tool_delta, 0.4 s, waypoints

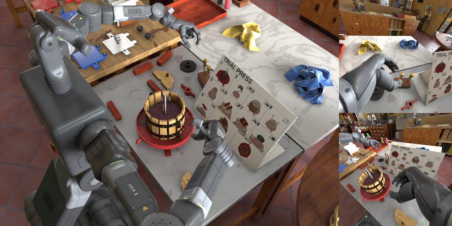R 90 884 632, -51 74 43, 64 0 77, 20, tips 15 29 125, 21 64 126, 4 64 125, -12 65 121, -27 67 109. L 107 968 1202, 39 69 -61, -85 1 -53, 31, tips 15 -24 124, 24 -70 125, 6 -70 125, -10 -40 66, -22 -39 59. Base. Camera 1185, 0 78 63, 100 0 0

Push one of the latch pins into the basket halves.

R500501500500500500501t500500500l500500500 L498470546505501497499t500500500i500500500m500500500r500500500l500500500 B500500500
